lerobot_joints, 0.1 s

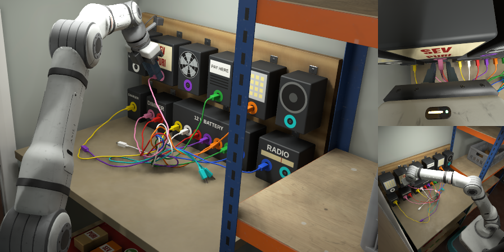R joints -35 33 64 -19 60 41, 674 360 208, 49 0 -87, 1 -100 0, 25. Torso joints 341. Camera -289 -744 667, 65 64 -40, 71 -70 4
{"j1.pos": -35.5, "j2.pos": 32.5, "j3.pos": 64.2, "j4.pos": -19.2, "j5.pos": 59.9, "j6.pos": 41.2, "grip.pos": 23, "t1.pos": 340.7}

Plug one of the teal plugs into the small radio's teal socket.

{"j1.pos": -35.6, "j2.pos": 32.1, "j3.pos": 64.4, "j4.pos": -19.2, "j5.pos": 60.0, "j6.pos": 41.3, "grip.pos": 23, "t1.pos": 340.7}
